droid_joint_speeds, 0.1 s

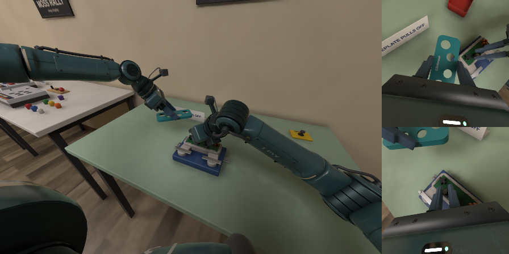R joints 69 8 -64 103 -131 82 36, 468 118 83, 43 49 -76, 73 -68 -2, 15. L joints -41 127 36 98 141 -44 139, 528 237 134, 35 -52 -78, -83 -55 0, 56. Torso joints 246. Base. Head 18 35. Camera 113 27 390, 77 25 -58, 31 -95 0

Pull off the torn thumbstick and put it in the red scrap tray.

[0.10, -0.03, 0.08, -0.02, 0.10, 0.09, -0.01, 1.00, -0.01, 0.00, 0.00, 0.00, 0.00, 0.00, -0.01, 0.58, 0.001, 0.000, 0.000, 0.00, 0.00, 0.00]
